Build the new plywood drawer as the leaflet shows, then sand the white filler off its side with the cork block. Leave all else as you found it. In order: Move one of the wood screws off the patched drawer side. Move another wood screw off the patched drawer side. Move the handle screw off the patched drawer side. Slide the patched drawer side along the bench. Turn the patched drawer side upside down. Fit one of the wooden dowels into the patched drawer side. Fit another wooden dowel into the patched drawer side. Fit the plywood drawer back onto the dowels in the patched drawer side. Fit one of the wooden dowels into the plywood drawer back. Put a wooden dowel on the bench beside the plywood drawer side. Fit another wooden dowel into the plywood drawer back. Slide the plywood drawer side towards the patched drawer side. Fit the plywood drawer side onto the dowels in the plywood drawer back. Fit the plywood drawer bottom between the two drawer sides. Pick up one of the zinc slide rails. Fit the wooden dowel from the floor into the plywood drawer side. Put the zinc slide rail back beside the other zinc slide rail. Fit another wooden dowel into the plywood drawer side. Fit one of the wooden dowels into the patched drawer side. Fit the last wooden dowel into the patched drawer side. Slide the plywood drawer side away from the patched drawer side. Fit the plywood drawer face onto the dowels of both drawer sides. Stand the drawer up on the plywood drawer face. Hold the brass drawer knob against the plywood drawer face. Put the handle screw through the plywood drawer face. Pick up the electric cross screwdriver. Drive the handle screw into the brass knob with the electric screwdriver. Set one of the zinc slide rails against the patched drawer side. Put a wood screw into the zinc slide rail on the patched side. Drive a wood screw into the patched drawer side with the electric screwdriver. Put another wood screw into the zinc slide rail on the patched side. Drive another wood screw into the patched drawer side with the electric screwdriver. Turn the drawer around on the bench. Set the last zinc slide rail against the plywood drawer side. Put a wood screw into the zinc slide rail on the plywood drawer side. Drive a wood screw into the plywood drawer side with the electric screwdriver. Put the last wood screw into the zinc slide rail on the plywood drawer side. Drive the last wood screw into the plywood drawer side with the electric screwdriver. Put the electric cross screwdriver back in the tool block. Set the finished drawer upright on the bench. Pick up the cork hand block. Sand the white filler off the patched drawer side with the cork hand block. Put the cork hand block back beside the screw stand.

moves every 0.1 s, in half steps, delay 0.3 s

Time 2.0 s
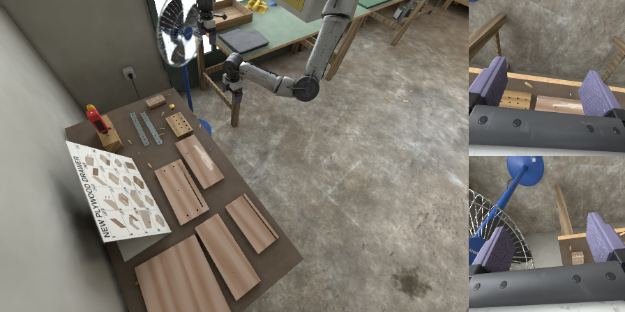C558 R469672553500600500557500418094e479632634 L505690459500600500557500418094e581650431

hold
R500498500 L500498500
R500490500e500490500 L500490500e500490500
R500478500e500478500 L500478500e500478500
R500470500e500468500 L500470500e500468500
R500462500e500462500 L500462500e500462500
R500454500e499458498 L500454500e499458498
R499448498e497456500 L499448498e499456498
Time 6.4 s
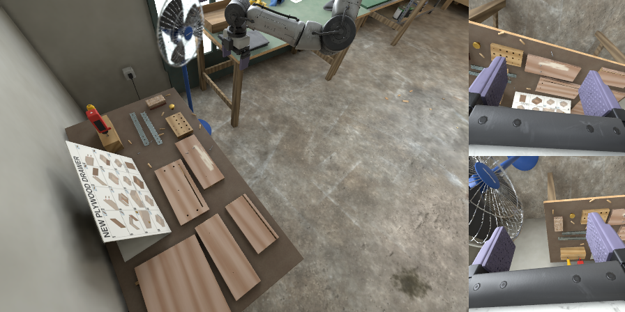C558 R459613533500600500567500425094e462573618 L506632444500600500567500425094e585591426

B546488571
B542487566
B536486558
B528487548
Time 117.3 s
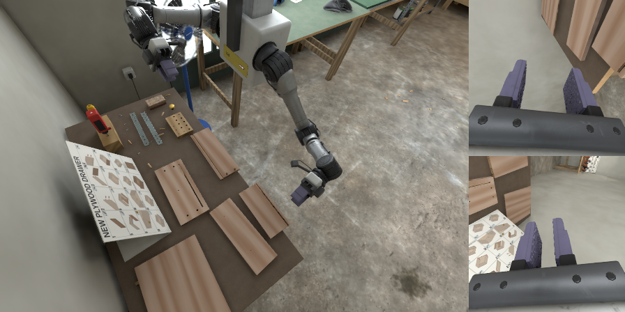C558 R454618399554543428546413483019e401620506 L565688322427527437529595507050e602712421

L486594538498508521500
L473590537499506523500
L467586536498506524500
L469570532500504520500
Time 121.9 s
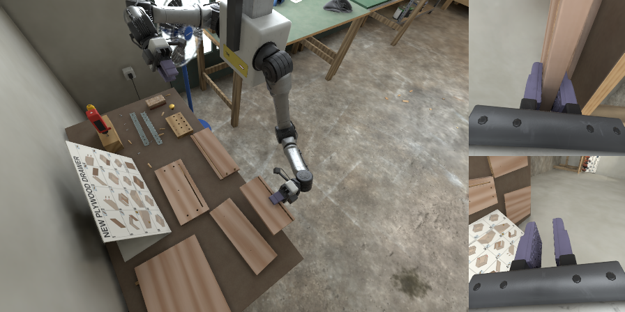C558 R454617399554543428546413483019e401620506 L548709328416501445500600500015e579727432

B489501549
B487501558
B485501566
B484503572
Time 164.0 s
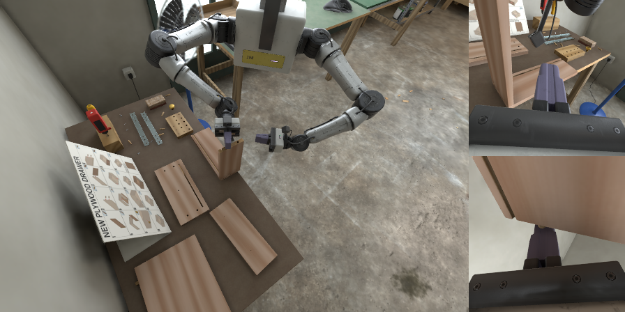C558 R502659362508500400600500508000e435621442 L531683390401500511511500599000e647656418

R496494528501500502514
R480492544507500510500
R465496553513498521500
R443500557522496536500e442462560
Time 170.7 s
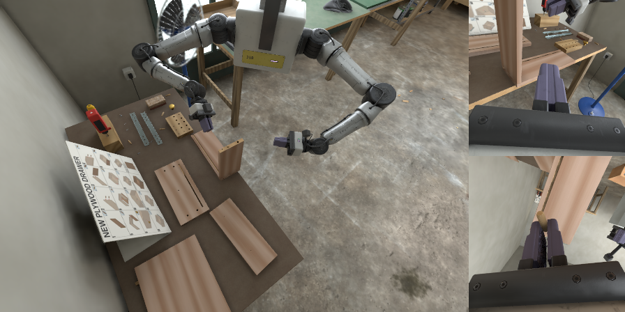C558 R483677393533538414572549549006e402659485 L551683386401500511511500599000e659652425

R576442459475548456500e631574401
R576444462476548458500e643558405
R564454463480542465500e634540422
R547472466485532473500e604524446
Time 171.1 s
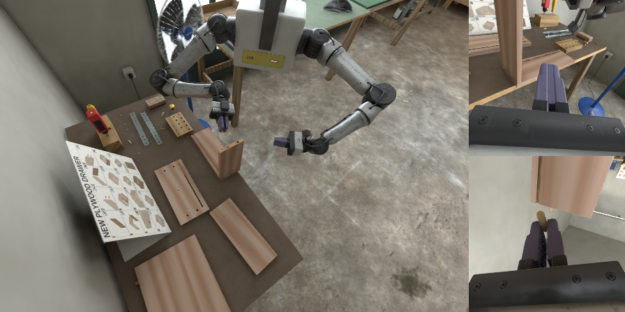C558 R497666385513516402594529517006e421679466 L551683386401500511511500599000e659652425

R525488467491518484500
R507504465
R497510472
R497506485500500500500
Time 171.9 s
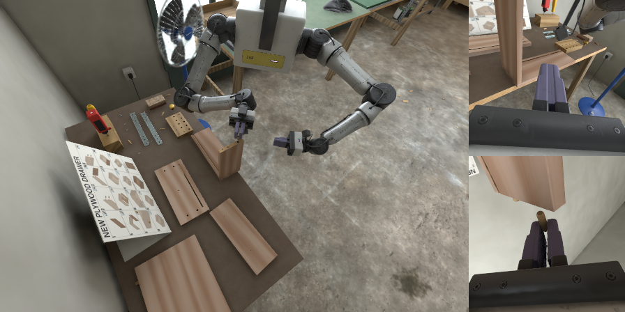C558 R511657371482500402598500482006e450688448 L551683386401500511511500599000e659652425

R501502502490500500500
R501504502487500499500
R501502502487500499500
R500502503487500499500
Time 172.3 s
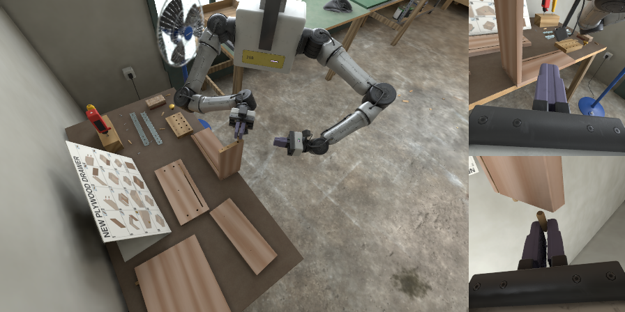C558 R511657372482498402598500482006e450689448 L551683386401500511511500599000e659652425

R501502502487500499500
R500504500492500499500
R500508500
R500508500
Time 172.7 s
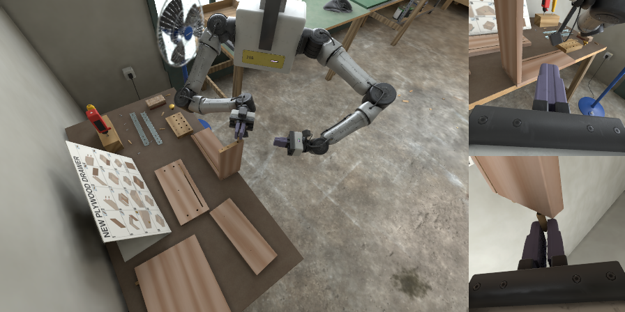C558 R511657372482489402598497482006e450691450 L551683386401500511511500599000e659652425

R500508500
R500512500
R500516500e497500502
hold
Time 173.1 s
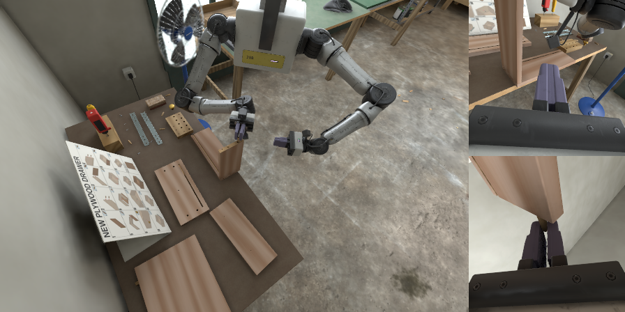C558 R511658372482486403598496482006e450692451 L551683386401500511511500599000e659652425

hold
hold
R500510503
R498506501
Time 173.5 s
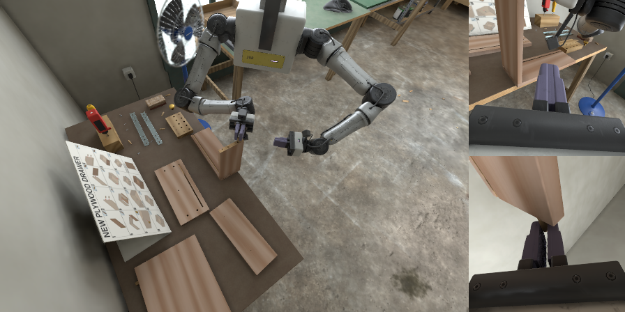C558 R511658372482485403598496482006e450692451 L551683386401500511511500599000e659652425

R500506500
hold
R503506500
R504506502
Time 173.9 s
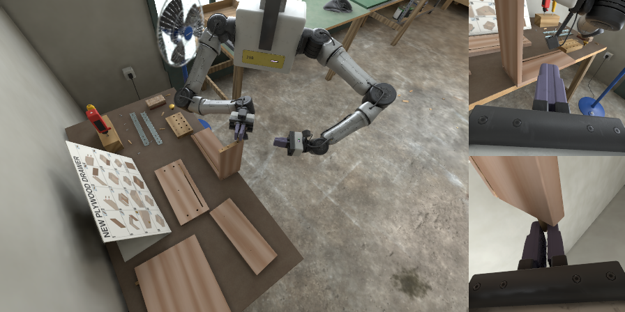C558 R511658372482486403598496482006e450692451 L551683386401500511511500599000e659652425

R504506505
R502506506
R498506504
hold
R496506501
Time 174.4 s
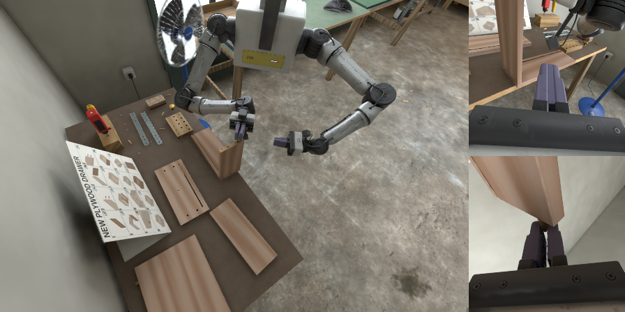C558 R511658372482486403598496482006e450692451 L551683386401500511511500599000e659652425

hold
R500506500
R500506497
R502508499
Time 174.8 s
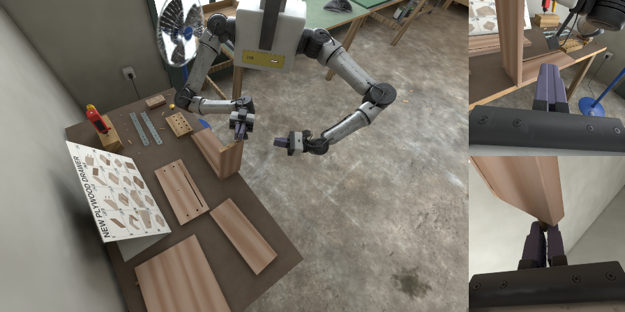C558 R511658372482486403598496482006e450692451 L551683386401500511511500599000e659652425

R503508500
R504508502
R504508505
R502508506
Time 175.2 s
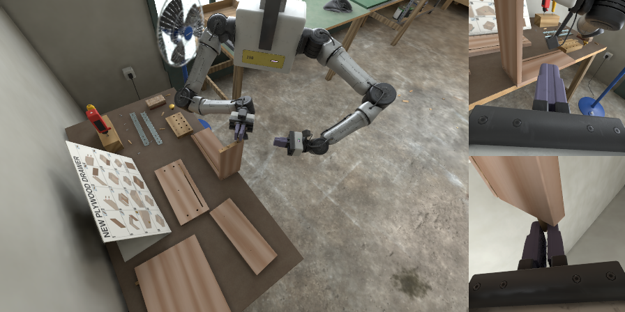C558 R511659372482486403598496482006e450692451 L551683386401500511511500599000e659652425

R499508506
R500510503
R500512500
R500514500
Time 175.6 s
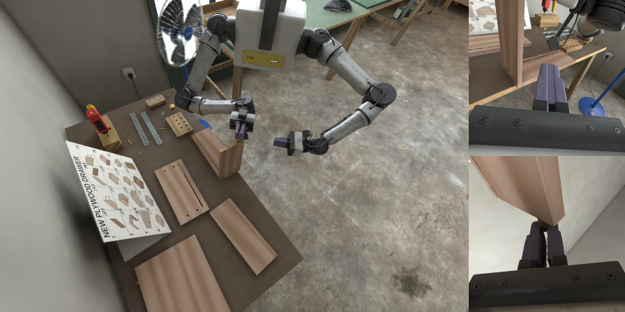C558 R511659372482486403598496482006e450692451 L551683386401500511511500599000e659652425

hold
hold
R500506503
R500500503
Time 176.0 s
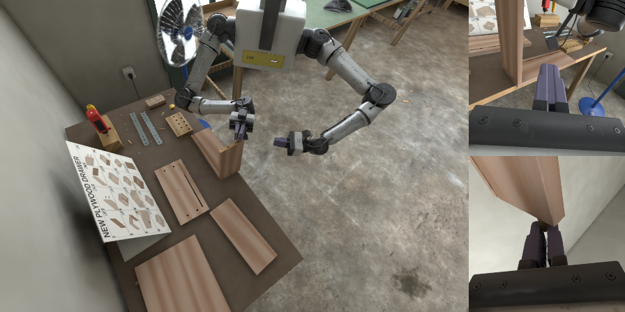C558 R511659372482485403598496482006e450692451 L551683386401500511511500599000e659652425

R501494502
R501488502
hold
R500496500
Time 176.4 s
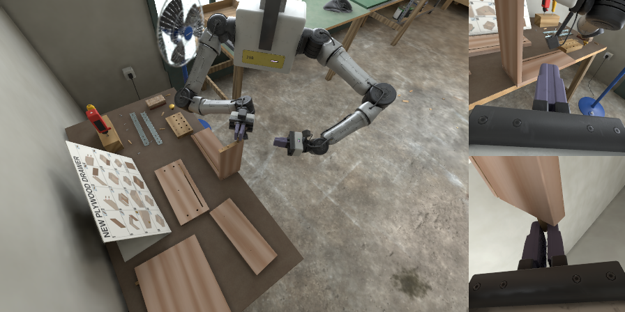C558 R511658372482486403598496482006e450692451 L551683386401500511511500599000e659652425

hold
hold
R500500500494500502500e494496499
R500500500488500504500
R500502500486500505500
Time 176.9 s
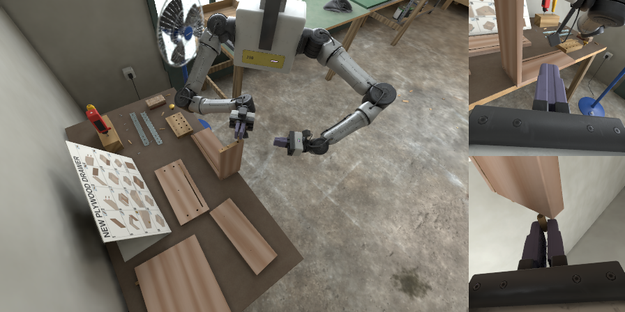C558 R511657372482487403598496482006e450692450 L551683386401500511511500599000e659652425

R501504502488500504500
R501506502492500503500
R500506500
R499508498
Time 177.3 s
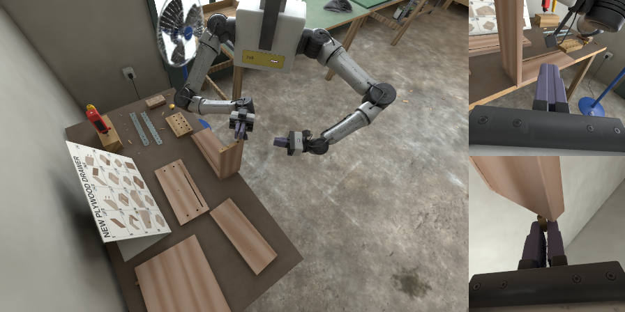C558 R511657372482480404598497482006e449692451 L551683386401500511511500599000e659652425

R499508498
R500510500
R500510500
R500512500
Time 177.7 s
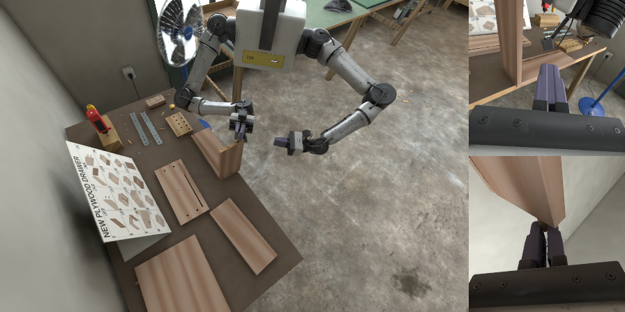C558 R511658372482476404598498482006e449693452 L551683386401500511511500599000e659652425

hold
hold
R500512500503500500510
R501512502503500500509
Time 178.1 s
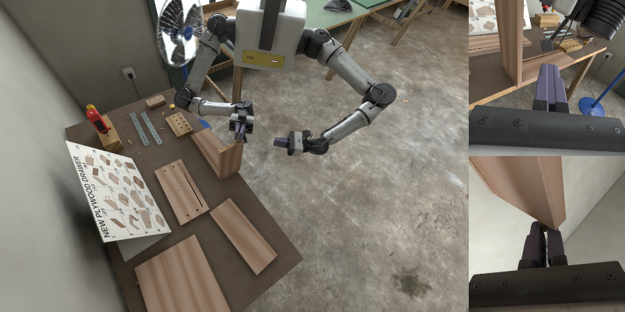C558 R511659372483475405598498482006e449693452 L551683386401500511511500599000e659652425

hold
hold
hold
R499498498
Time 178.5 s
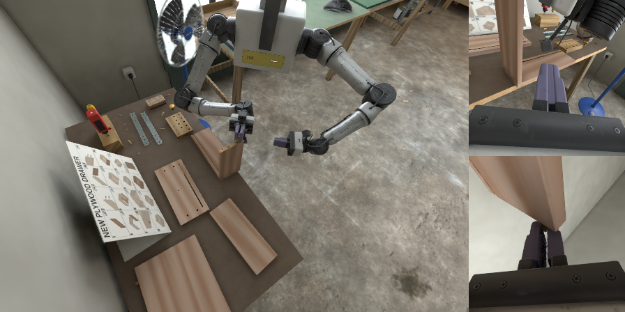C558 R511659372483475405598498483008e449693452 L551683386401500511511500599000e659652425

R499494498506502498500
R499486498520502497500
R500478500530500498500e503474478
R500476500532500496500e504468475
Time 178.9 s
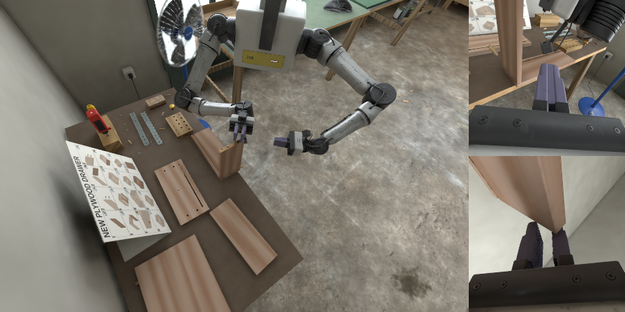C558 R511660372483476404598498482015e449694452 L551683386401500511511500599000e659652425

R499482496526500498485
R499492488
R498498484504500499500
R498500484
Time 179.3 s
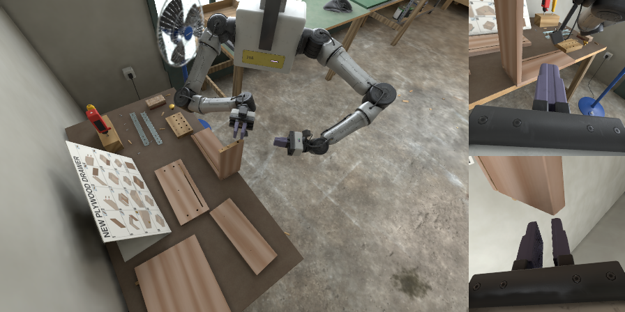C558 R511656372481494402598500481015e450689449 L551683386401500511511500599000e659652425

R498500487
hold
hold
hold
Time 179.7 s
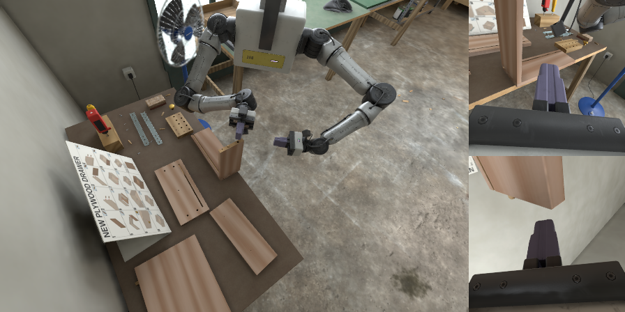C558 R511655369482501402598500482000e451687447 L551683386401500511511500599000e659652425

R500508500
R500518500
R500522500
R500520500
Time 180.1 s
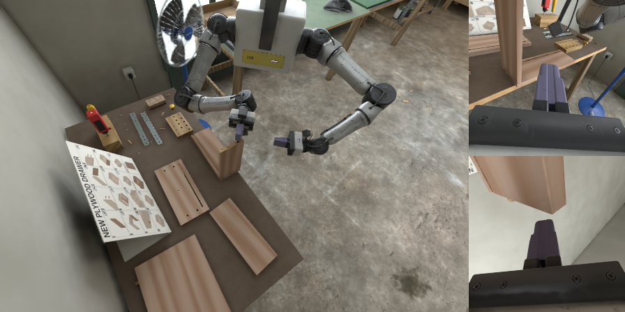C558 R510655368482500402598500482000e451687447 L551683386401500511511500599000e659652425

R500520500
R500520500
R500512500
hold
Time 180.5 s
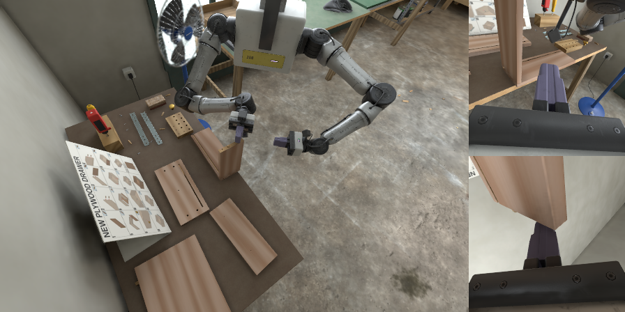C558 R510659368482500402598500482000e451689448 L551683386401500511511500599000e659652425

hold
R502490509
R504480519502500499540e496490495
R509472523513496498540
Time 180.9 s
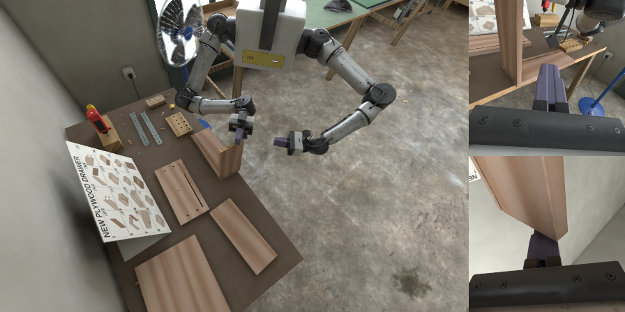C558 R510662368482500402598500482000e451690449 L551683386401500511511500599000e659652425

R515472521529492496540
R525480517548484497540
R532490516560478498540
R535496524565472504540e518454464
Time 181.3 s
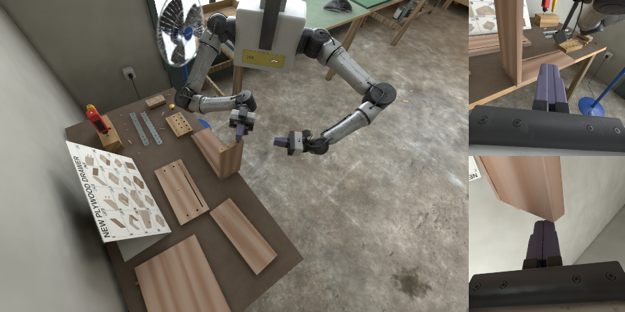C558 R511658372483504402598500483004e451688448 L551683387401500511511500599000e659652425

R536498536563466511540
R528498544557464517540
R514500547554464523540e497442475
R478504541552472527536e458418484
